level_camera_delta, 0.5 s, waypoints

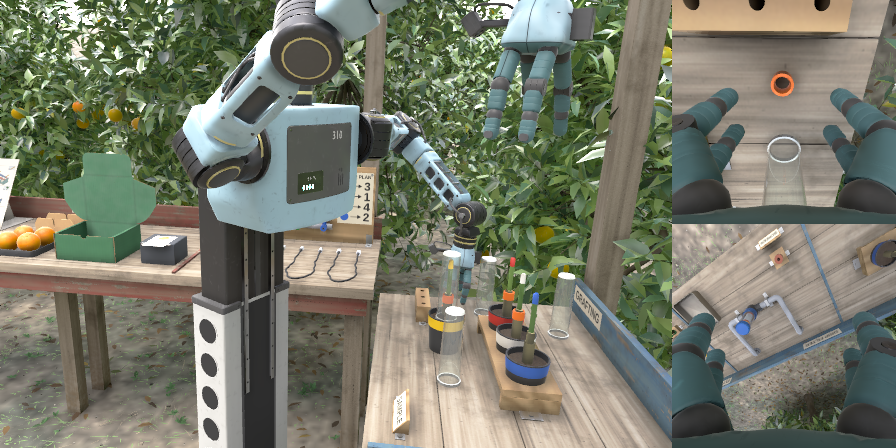R 221 37 605, 0 100 0, 60 0 80, 112, tips 19 -66 131, 19 66 131, -19 66 131, -19 -66 131. L 340 533 1331, -9 100 1, 13 0 99, 77, tips 19 47 131, 19 -46 131, -19 -46 131, -19 46 131. Base. Camera 592, 1 25 97, 100 -3 0

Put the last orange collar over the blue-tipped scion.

R500500500 L499522500500498500478t500489500i500512500m500512500r500488500 B500500500
